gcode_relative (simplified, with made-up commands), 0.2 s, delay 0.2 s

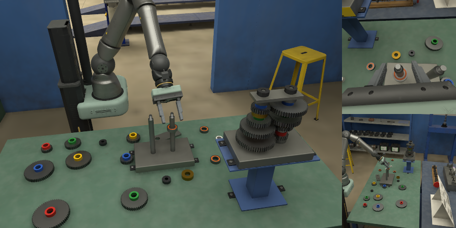R 305 -478 187, 9 -72 -69, -99 -11 -2, 58. Base. Camera 170 -1362 797, 12 83 -55, 99 -16 -2

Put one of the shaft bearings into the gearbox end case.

G91 G1 X-0.4 Y3.1 Z-10.7 A2.2 B0.8 C0.0 S57.5
